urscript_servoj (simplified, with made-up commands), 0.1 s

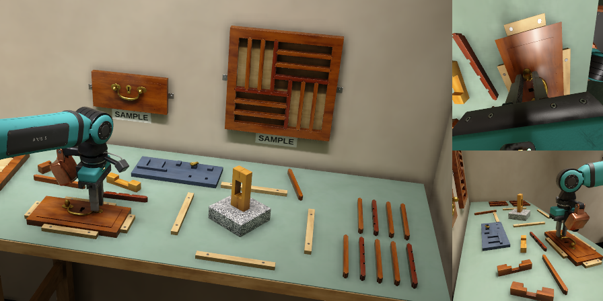R joints 42 -19 123 -1 77 -112, 350 -268 903, -3 -1 -100, -94 33 3, 20. Camera -1019 -355 1777, 87 -16 -46, -16 -99 5
servoj([0.7344, -0.3235, 2.1425, -0.0260, 1.3391, -1.9596])
rq_move(208)

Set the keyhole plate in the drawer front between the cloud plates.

servoj([0.7428, -0.3063, 2.0876, -0.0223, 1.3694, -1.9957])
